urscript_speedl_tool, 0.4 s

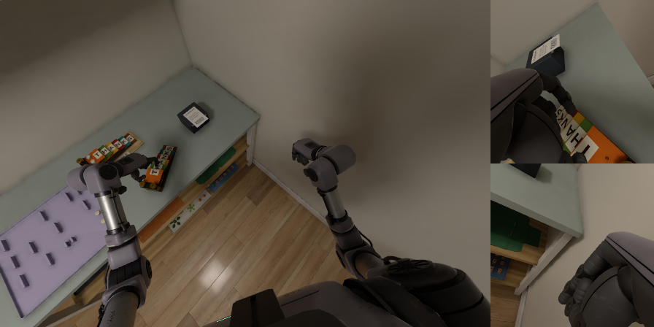R 213 638 272, 0 100 0, -43 0 90, 0, tips 21 44 80, 20 48 125, 5 43 75, -11 40 66, -27 37 60. L -410 668 224, 0 100 0, -47 0 -88, 31, tips 15 -17 110, 24 -81 117, 5 -44 75, -11 -40 66, -27 -37 59. Base. Head -17 69. Camera 784, 0 93 36, 100 0 0

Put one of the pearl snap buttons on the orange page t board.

speedl(in_tool([0.000, 0.000, 0.000, 0.00, 0.00, 0.00]), a=5) # right
rq_move(255) # right
set_thumb([0.000, 0.000, 0.000]) # right
set_index([0.000, 0.000, 0.000]) # right
set_middle([0.000, 0.000, 0.000]) # right
set_ring([0.000, 0.000, 0.000]) # right
set_little([0.000, 0.000, 0.000]) # right
speedl(in_tool([-0.129, 0.213, 0.023, 0.00, 0.00, -0.57]), a=5) # left
rq_move(214) # left
set_thumb([0.000, -0.011, 0.000]) # left
set_index([-0.002, 0.026, -0.006]) # left
set_middle([0.000, 0.000, 0.000]) # left
set_ring([0.000, 0.000, 0.000]) # left
set_little([0.000, 0.000, 0.000]) # left
set_base([0.000, 0.000, 0.000])
set_head([0.00, 0.00])
